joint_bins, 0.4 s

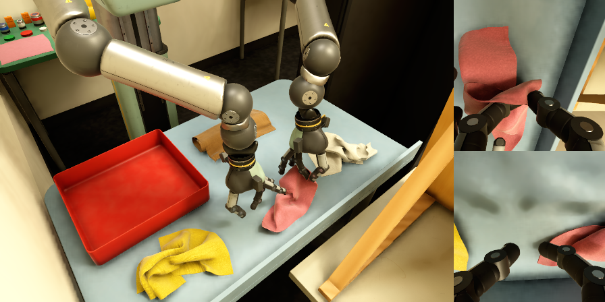R joints 73 10 -97 57 -65 -16 44, 645 -70 59, 18 0 -98, -1 100 0, 18, tips 0 -19 145, 23 102 130, 0 17 146, -23 101 131. L joints 71 17 -85 60 -66 -26 -45, 681 111 92, 27 0 -96, 95 15 27, 0, tips 0 6 146, 23 -77 145, 0 -10 148, -23 -78 145. Torso joints 824. Base. Camera 984 -375 714, -58 41 -70, 60 80 -2

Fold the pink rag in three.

127 133 126 115 151 155 80 45 128 127 128 128 128 128 128 129 128 128 128 128 128 128 128 128 128 128 128 0 128 128 128 128 128 128 128 128 128 128 128 128 128 128 128 128
